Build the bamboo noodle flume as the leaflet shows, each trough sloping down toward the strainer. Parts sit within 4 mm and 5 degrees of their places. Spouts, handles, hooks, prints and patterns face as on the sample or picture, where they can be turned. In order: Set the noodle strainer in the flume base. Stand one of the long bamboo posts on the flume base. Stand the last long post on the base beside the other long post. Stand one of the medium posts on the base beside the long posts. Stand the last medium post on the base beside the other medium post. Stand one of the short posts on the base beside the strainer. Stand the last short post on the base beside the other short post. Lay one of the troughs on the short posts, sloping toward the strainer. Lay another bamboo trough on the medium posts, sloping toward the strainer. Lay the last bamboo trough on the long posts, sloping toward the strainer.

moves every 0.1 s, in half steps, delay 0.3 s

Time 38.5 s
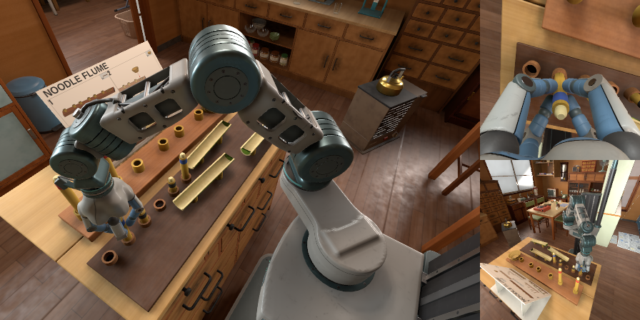C549 R436652324499600501587501550018t500482658i518500658m500520658r481500658e498549333

R498436523500504500500t500514493
R496432545500506500500
R493432568500508500500t500515492i479500488m500476486r523500487
R491436583500512500500t500514493i481500489m500477487r522500488
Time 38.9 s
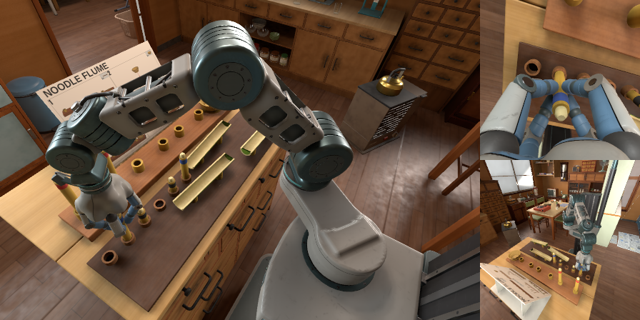C549 R435646325499600500587501550016t500484657i517500657m500519658r482500658e499547333

R488440593500514500500
R488446595500512500500t500516492i478500487m500474485r525500486
R488454598500512500500t500518491i475500485m500472483r527500484
R487464601500514500500t500516491i477500486m500474484r525500485
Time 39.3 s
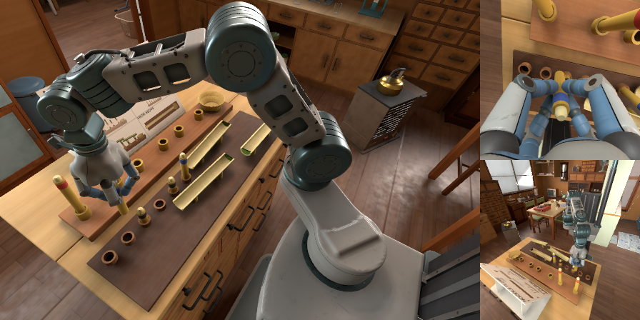C549 R434632338498600500590502544016t500484657i517500657m500519658r482500658e503543339

R487478604500514500500t500517491i475500485m500472483r527500484e484524544
R487492604500514500500t500519489i473500482m500469480r530500481
R489512597500514500500
R490530579502512499500t500514493i480500488m499476487r522500487
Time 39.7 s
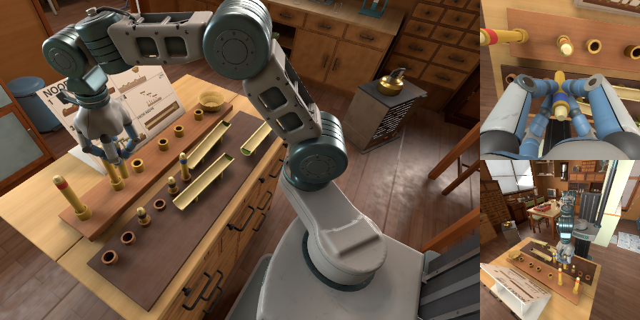C549 R431622359498600500594502535015t500484657i517500657m500518658r482500658e503544348

R492546550t500515492i478500487m499475485r524500486
R496554527501504502500t500517491i475500485m499472483r527500484
R499554511t500519489i473500482m499469480r530500481
R501548504m499469480
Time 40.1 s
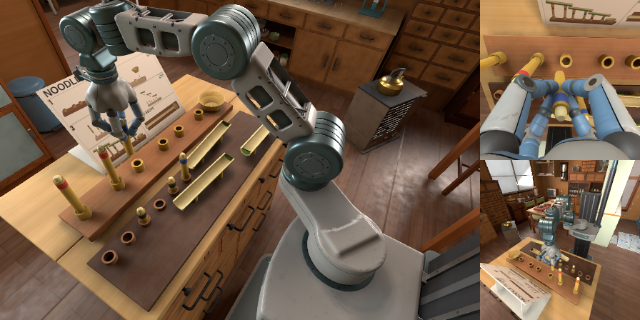C549 R429623380499600500597501525015t500484657i517500657m500518658r482500658e498550357

R499528498m499469480
R500508497t500514493i480500488m499476486r523500487
Rt500513493i481500489m499477487r522500488
Rm499477487
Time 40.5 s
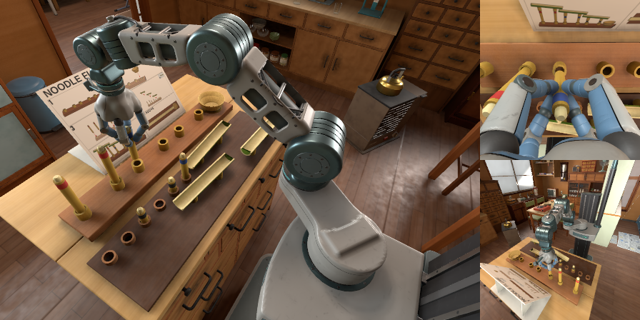C549 R429635384498600500597501523015t500484657i517500657m500518658r482500657e496554359

R500502500m499477487
R497512500500500497500
R497520500501500494500
R497524500
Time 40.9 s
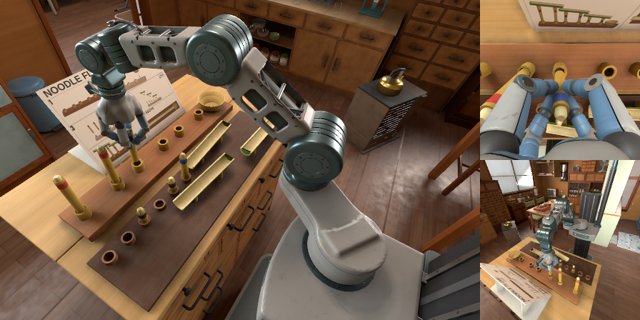C549 R429636383498600500597502524016t500484657i517500657m500518658r482500658e496554359

R500524500
R501522502500500500500
R502526499
R502534499t500515492i478500487m499474485r525500486
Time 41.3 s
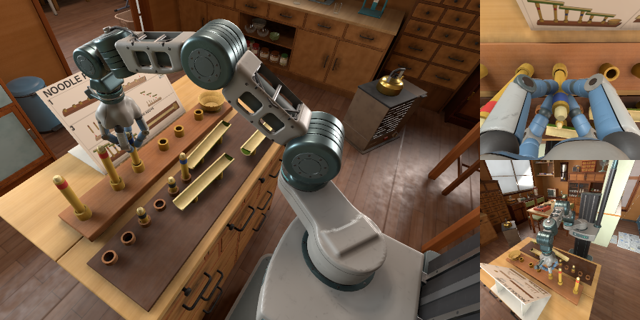C549 R428640383501600500597499524016t500484657i517500657m500518658r482500658e493556359

R500536500t500517491i475500485m499472483r527500484
R500534500t500519489i472500482m499469480r530500481
R502532499t500519490m499469480
R503522500m499469480e498512504
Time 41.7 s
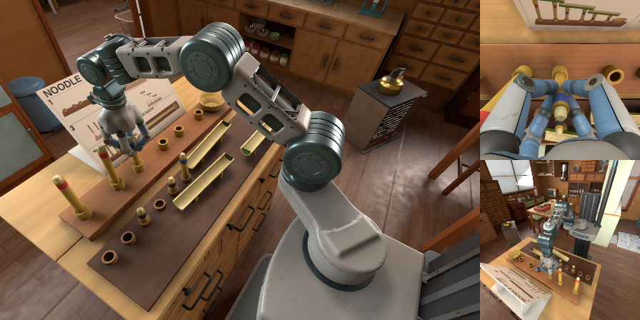C549 R428644383501600501597499524015t500484657i517500657m500518658r482500658e492558359

Rt500519489m500470481e501512504
hold
hold
R501508502t500515492i479500488m500476487r523500487
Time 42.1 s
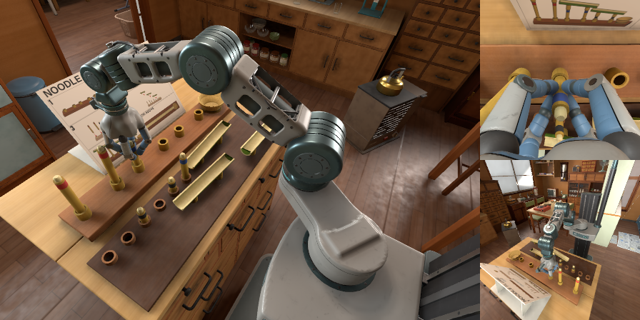C549 R428648383500600501597500524015t500484657i517500657m500518658r482500657e492560360

R501500502t500505497i493500496m500492496r508500496
R501498502t500499500i501500500m500501500r499500500
Rt500497500i503500500m500503500r497500500
Rt500495500i505500500m500505500r495500500
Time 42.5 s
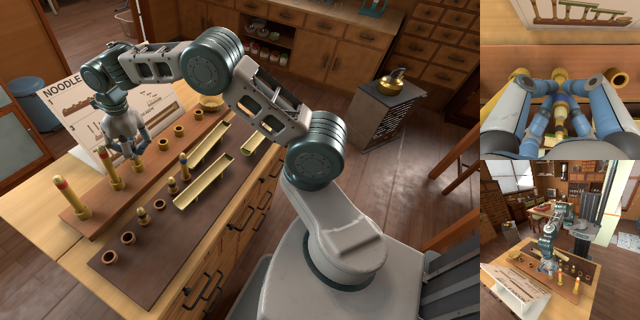C549 R428647383501600501597499524015t500484657i517500657m500518658r482500657e492560360

R500492500t500488500i512500500m500511499r489500499
R500472500i510500500m500509499
R502448499m500505500r494500500
R503424497t500499500i502500500m500501500r499500500
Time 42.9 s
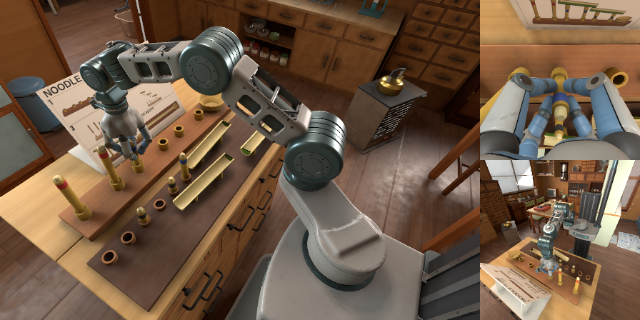C549 R428647384501600500597499524022t500480657i520500657m500522658r479500658e492560360

R510414497
R548438492
R588474487500500500500e586450497
R609492485
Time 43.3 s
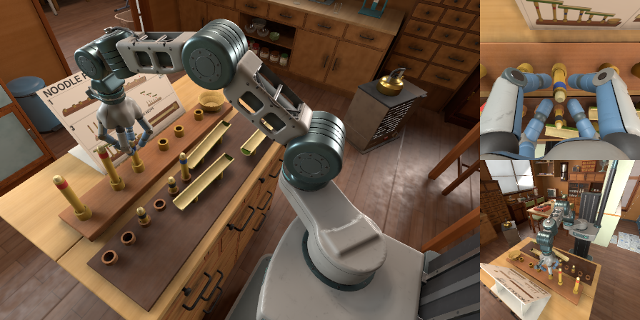C549 R429634383501600501597499524040t500470657i530500657m500530657r470500657e495553358

R611500484498500501500
R604504482498500501500
R598508484
R576516489500500500500
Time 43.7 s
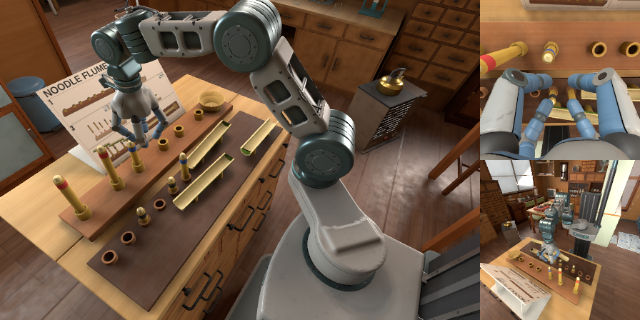C549 R444628381500600501597500524040t500471657i530500657m500530657r471500657e510545357

R548522492
R520516496
R506506501
hold
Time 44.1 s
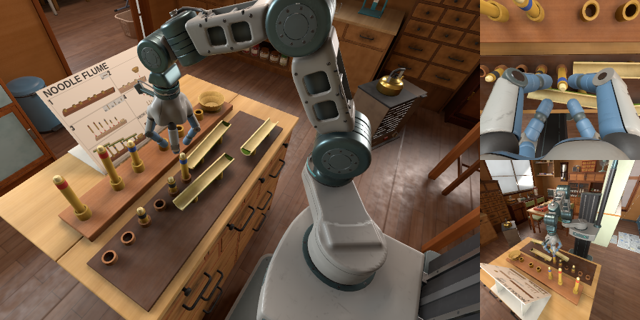C549 R465630378498600501597501524040t500471657i530500657m500530657r471500657e528537355

R500500500
R499504498
R499522498
R500544503t500503500i496500500m500496500r503500500
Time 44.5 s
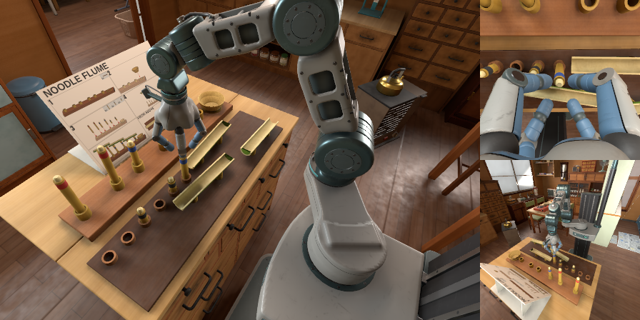C549 R468633377499600501597501524040t500471657i530500657m500530657r471500657e530536355

R500562503t500504499i493500498m500492498r507500498
R500570503t500503500i497500500m500496500r504500500
R500562500t500504501i497500501m500496501r503500501
R500548500t500503501i498500501m500497501r502500501e488522507
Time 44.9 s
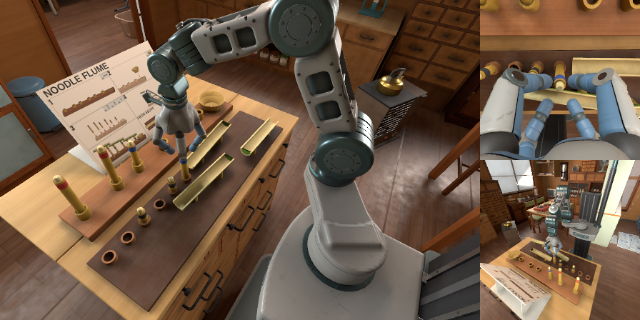C549 R467637377499600501597501524038t500472657i529500657m500529657r471500657e528538356

R502526499t500504500i496500500m500495500r504500500
Rt500505500i495500500m500494500r505500500
Rt500505500m500495500r505500500
Rt500505500i496500500m500495500r504500500
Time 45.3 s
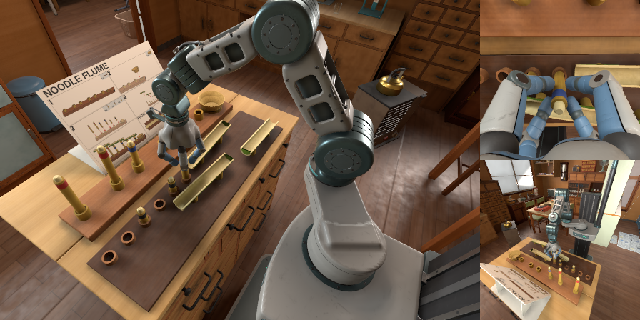C549 R467651378499600501597500524028t500476658i524500657m500523658r476500657e523542358

R500500500t500500499i495500500m500500499r501500500
Rt500499499m500500499r500500499
Rt500506497i494500497m500491496r508500496
R500496500t500514494i485500491m500480490r519500490
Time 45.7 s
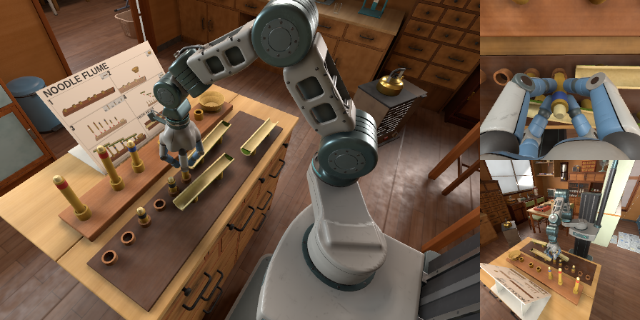C549 R467652378499600501597501524019t500481658i520500657m500519658r480500658e523543358

R500476500t500516493i481500488m500477488r523500488
R498454501
R492442509i481500489m500477488
R482440525t500515493m500477487r522500488
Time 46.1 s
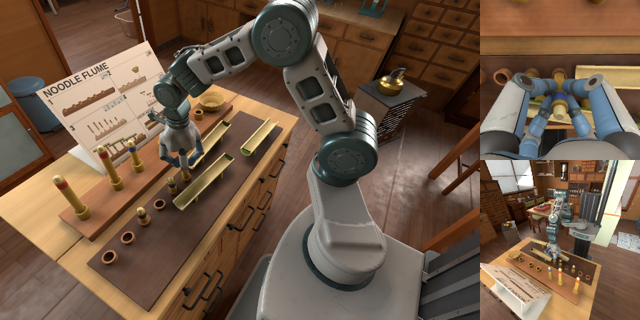C549 R467651378499600501597501524017t500482657i517500657m500518657r481500657e523543358

R463454549t500516492i479500488m500475486r524500487
R448472572t500518491i476500486m500473484r527500485
R440484581t500520489i474500483m500470481r529500482
R439484584
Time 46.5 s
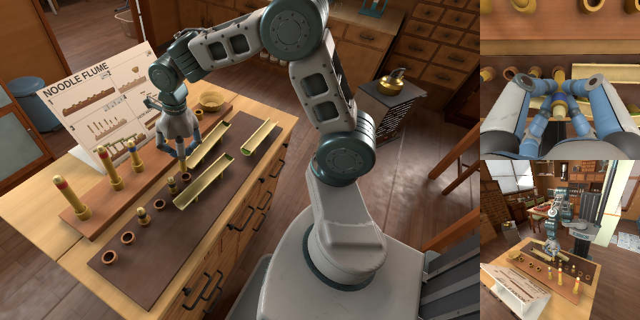C549 R466640380499600501597501524016t500482657i517500657m500517657r482500657e525540357

R441486580
R446492573500500503500m499470481
R459504554
R475514536
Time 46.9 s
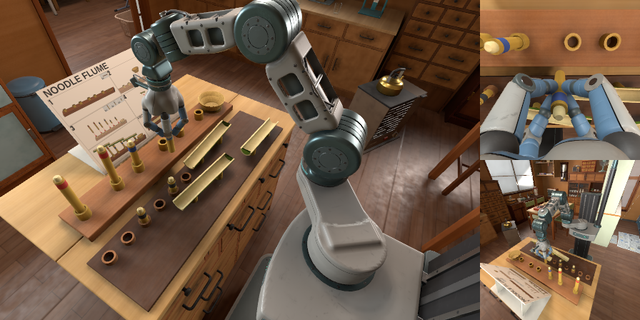C549 R453635396499600500597501524015t500483657i517500656m500517657r482500657e515546365

R488510517e490522510
hold
hold
hold
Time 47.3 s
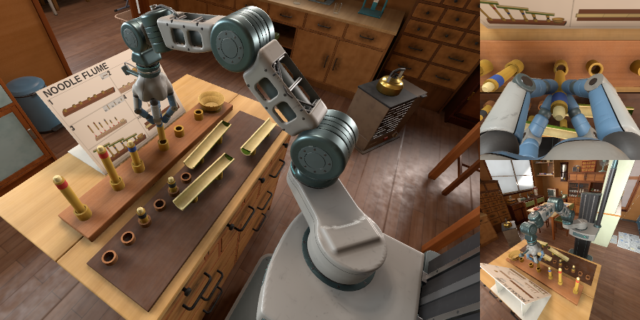C549 R444636409498600500597502524015t500483657i517500656m500517657r482500657e505556372

R499502498
hold
R500506500499500498500
R500516500496500495500
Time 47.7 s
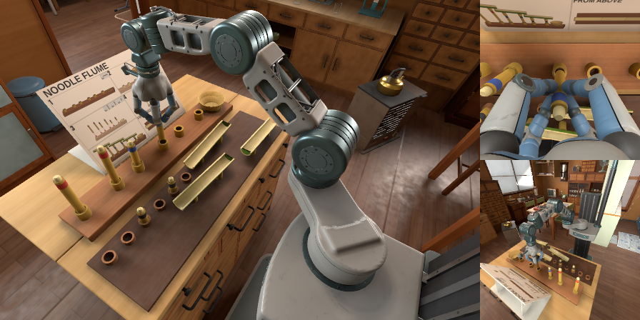C549 R444636409498600500597502524015t500483657i517500656m500517657r482500657e505556372

R500522500496500495500
R499524498
R500522500m499470481
R500524500m499470481
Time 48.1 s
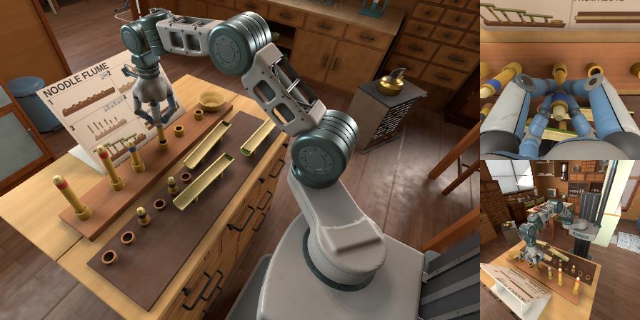C549 R444637409500600499597501524015t500483657i517500656m500517657r482500657e504557372

R500530500t500519490m499470482
R500536500m499470482
R502536499m499470482
R502536499m499470482
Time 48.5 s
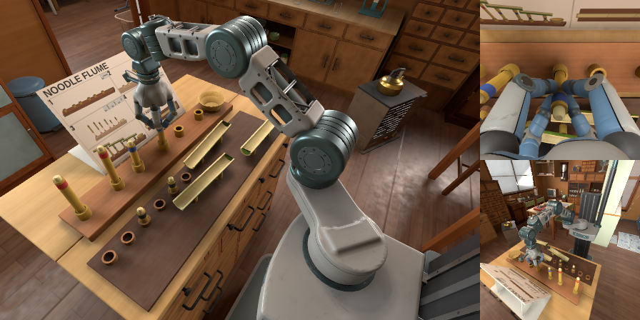C549 R444642409500600498597500524015t500483657i516500656m500517657r482500657e503559373

R502530499m498470482
hold
hold
R502508499t500515492i480500488m500477486r522500487
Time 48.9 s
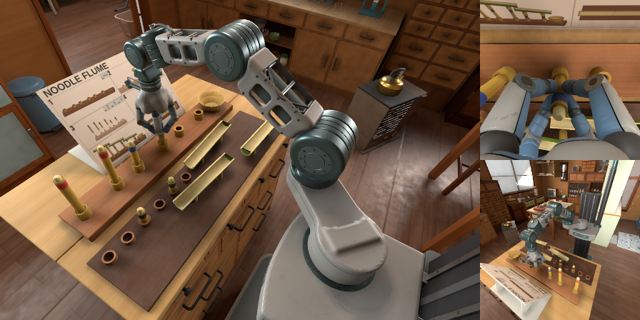C549 R444647409500600499597500524015t500483657i516500656m500517657r482500657e502561373

R502500499t500505498i493500497m500492497r508500497
R500498500t500499500i501500500m500501500r499500500
Rt500497500i503500500m500503500r497500500
R500498500t500495499i505500499m500505499r495500499
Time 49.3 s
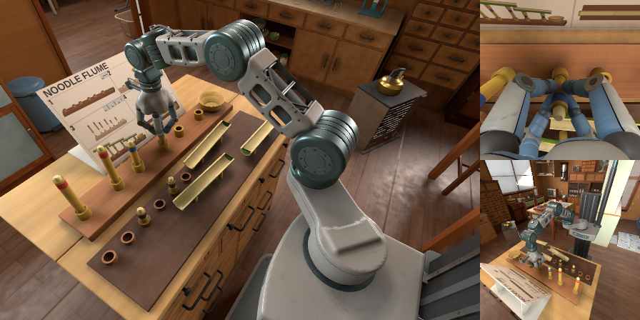C549 R444647409500600499597500524015t500483657i517500656m500517657r482500657e502561373

R500492500t500489500i511500500m500512499r489500499
R500472500t500491500m500510500r491500500
R502450499i506500501m500506500r495500501
R502426499t500499500
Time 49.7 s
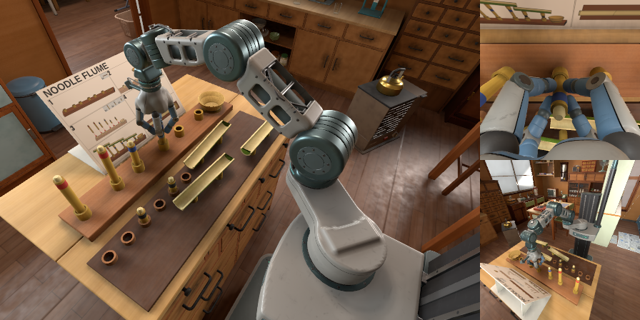C549 R444647409501600498597500524025t500478657i521500656m500521657r478500657e502560373

R501418492e514476489
R500446456501498502500
R501486416503494503500
R499508395503494503500
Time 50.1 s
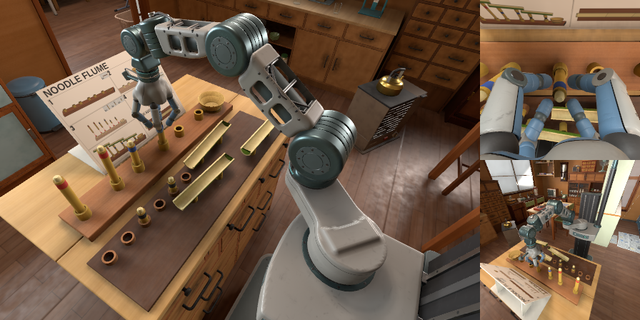C549 R444637409500600498597500524040t500470657i529500657m500529657r470500658e503556372

R499516392501494504500
R499520395502494506500
R502518395502494506500
R500518393503494503500e517486455
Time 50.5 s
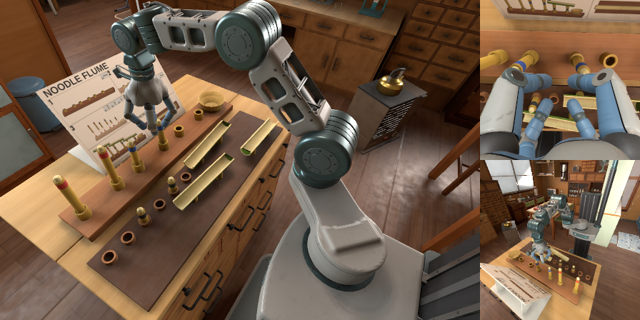C549 R444631394498600500596502527040t500471657i529500657m500529657r471500658e508548364

R500520393503494503500
R502520395501494504500
R500520396502494506500
R498520398502494506500
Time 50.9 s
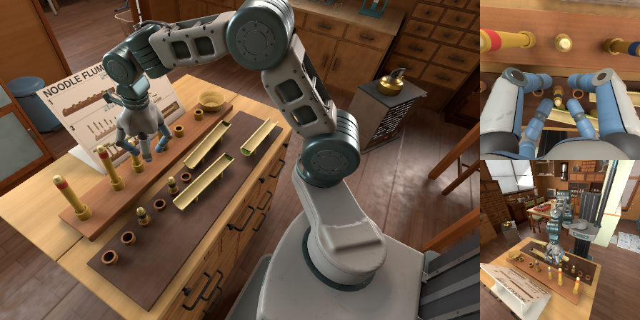C549 R444635371494600502595505531040t500471657i529500657m500529657r471500658e513543353

R499524405503494503500
R500528430501496502500
R500530456500498503500
R500518482
